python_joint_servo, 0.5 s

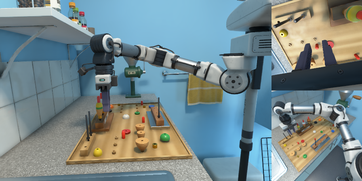R joints 25 106 -83 92 -74 97 -125, 730 204 126, 0 0 -100, 23 -97 0, 25. Torso joints 626. Base. Camera 494 776 299, 21 -96 -19, -98 -21 -3
arm.servo_j([0.438, 1.847, -1.444, 1.598, -1.288, 1.687, -2.181])
arm.gripper.move(0.025)
torso.move(0.626)
base.move(0.000, 0.000, 0.000)

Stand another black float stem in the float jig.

arm.servo_j([0.227, 1.840, -1.498, 1.390, -1.321, 1.686, -2.188])
